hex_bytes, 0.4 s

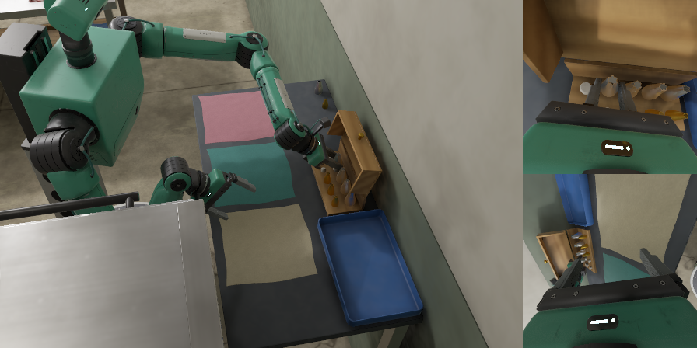R -70 1134 890, 71 69 12, -65 71 -25, 110. L 234 1214 1116, 74 66 9, 11 2 -99, 31. Base. Camera 2126, 0 75 66, 100 0 0

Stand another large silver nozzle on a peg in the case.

8008008008008008000007F47F7811800800800BFF800800800
